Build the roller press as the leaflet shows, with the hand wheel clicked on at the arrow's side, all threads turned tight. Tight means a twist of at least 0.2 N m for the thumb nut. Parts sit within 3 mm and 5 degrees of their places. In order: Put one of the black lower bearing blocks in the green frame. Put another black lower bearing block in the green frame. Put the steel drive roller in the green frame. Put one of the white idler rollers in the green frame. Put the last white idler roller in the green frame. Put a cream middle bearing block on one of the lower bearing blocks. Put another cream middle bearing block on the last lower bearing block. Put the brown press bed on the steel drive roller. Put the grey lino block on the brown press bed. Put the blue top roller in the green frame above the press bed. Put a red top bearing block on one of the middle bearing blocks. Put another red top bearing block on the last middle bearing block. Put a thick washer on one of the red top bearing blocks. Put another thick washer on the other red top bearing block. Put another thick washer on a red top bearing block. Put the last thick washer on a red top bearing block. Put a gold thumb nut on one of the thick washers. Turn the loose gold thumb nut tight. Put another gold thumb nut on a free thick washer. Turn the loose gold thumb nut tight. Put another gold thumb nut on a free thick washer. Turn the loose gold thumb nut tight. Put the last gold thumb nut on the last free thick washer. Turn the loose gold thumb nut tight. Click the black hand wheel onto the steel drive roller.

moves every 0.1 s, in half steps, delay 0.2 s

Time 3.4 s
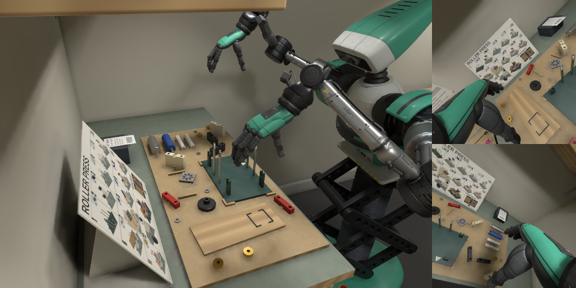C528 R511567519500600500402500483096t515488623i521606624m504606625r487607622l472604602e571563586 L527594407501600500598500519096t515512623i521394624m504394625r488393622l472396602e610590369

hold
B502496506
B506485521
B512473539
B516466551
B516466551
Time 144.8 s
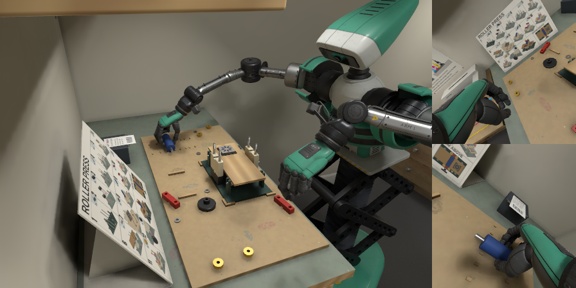C528 R451645523491600498406491467030t516523624i523568625m506568625r490540560l479540554e542586587 L546608388500600500594500535004t515462625i524444625m506443625r490460566l479461560e651573375

R512464488499510498500
R536446467499526498500t501525493i499489497r499501499l500501499
R560438446499540498500e495468489
R574440434499550498500e490464476
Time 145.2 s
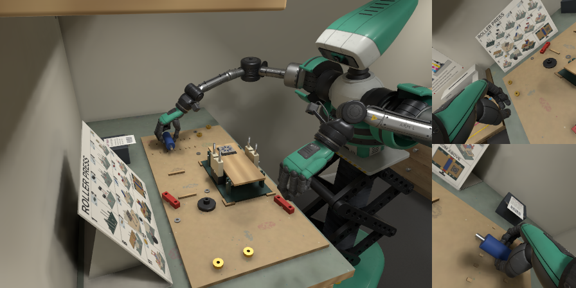C528 R453641522492600498405492471030t516523624i523568625m506568625r491541557l479540552e542585588 L546608388500600500594500535004t515462625i524444625m506443625r490460566l479461560e651573375

R579446430498556496500r500501499l500501499
R581448429498556496500
R581448429498556496500
R582448428500556496500e474464413
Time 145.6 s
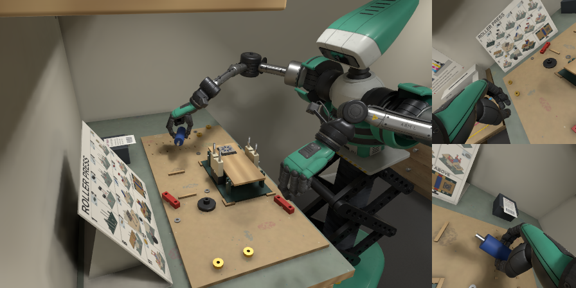C528 R468629509493600499400493507030t515523624i523568625m506568625r490542556l478541551e540579583 L546608388500600500594500535004t515462625i524444625m506443625r490460566l479461560e651573375

R582448426500556496500
R582446426500556496500
R582448428498556494500e495450391
R582450428498558494500e509432389
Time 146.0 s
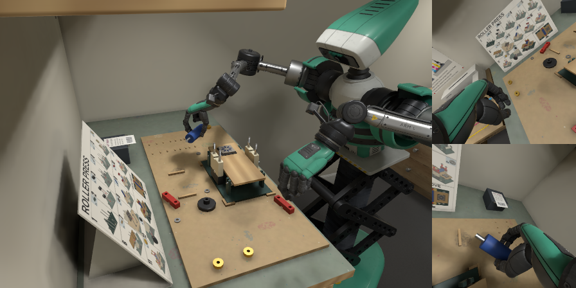C528 R484619494494600500411495545030t515523624i523568625m506568625r490542556l478541551e536573567 L546608388500600500594500535004t515462625i524444625m506443625r490460566l479461560e651573375

R582446428500558496500e524426388 Le498500501
R583446430500556496500e534434386
R581454431498556496500e546436389
R579470431498556496500e557444393
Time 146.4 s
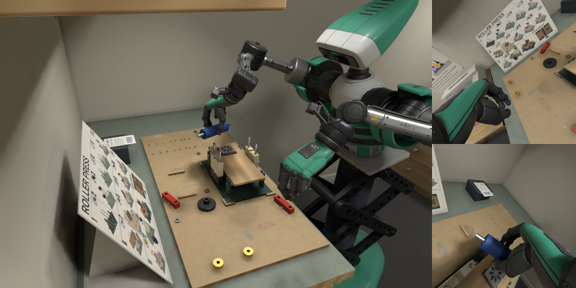C528 R501608480497600500436498576030t515523624i523568625m506568625r490542556l478541551e537561545 L546608388500600500594500535004t515462625i524444625m506443625r490460566l479461560e651573375

R563508445498544496500e552460413
R537560469498524496500e527490445
R511580491499510498500e502514480
R501560502e492520491
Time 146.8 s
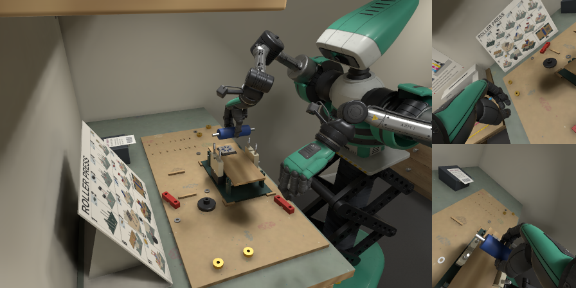C528 R516606467498600500465499593030t515523624i523568625m506568625r490542556l478541551e547550525 L546608388500600500594500535004t515462625i524444625m506443625r490460566l479461560e651573375

R499526503e495510498
R502506499
hold
hold
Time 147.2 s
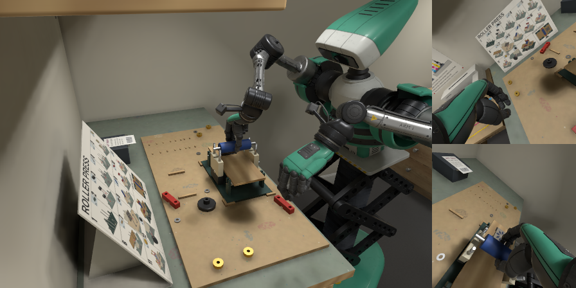C528 R516617467499600500467500594030t515523624i523568625m506568625r490542556l478541551e547553522 L546608388500600500594500535004t515462625i524444625m506443625r490460566l479461560e651574375

hold
R499500503501500497500
R501502502502500495500
R501504502502500495500
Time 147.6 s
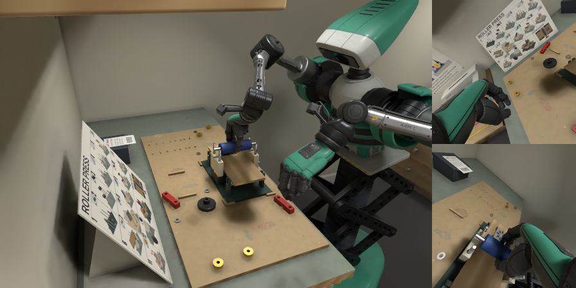C528 R516617467499600500467500594030t515523624i523568625m506568625r490542556l478541551e547553522 L546608388500600500594500535004t515462625i524444625m506443625r490460566l479461560e651573375

R500506500
R500508500
R500510500
R503510501
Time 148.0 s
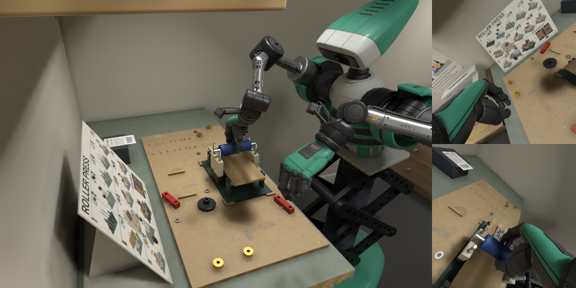C528 R516619467502600501467500594030t515523624i523568625m506568625r490542556l478541551e547554521 L546608388500600500594500535004t515462625i524444625m506443625r490460566l479461560e651574375

R503510501
R500508500
R500508500
R500510500
